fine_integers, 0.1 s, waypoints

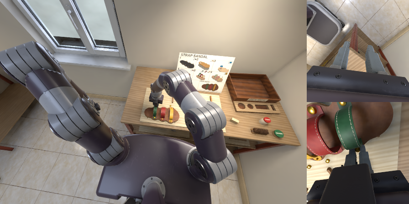R 440 47 65, 0 -1 -100, 10 100 -1, 11. L 254 402 165, 1 1 -100, 84 54 1, 38. Base. Camera 10 12 842, 50 7 -86, 14 -99 0
43955,4727,6451,1517,31361,-161,1117,25360,40183,16493,15033,27566,142,3830,0,0,0

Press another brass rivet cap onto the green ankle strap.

43855,4689,5805,1460,31320,-192,39,25307,40156,16481,15005,27556,207,3830,20,54,2
